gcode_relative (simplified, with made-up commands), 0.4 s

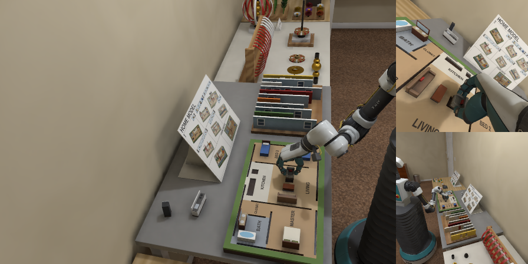R 378 -391 73, 0 0 -100, 50 -86 0, 25, tips 15 24 124, 23 64 125, 7 64 125, -10 43 56, -22 42 51. Base. Camera 1214 133 1078, -49 -61 -62, -71 69 -12

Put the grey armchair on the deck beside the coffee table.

G91 G1 X0.7 Y0.0 Z-0.5 A0.0 B0.0 C0.0 S9.9
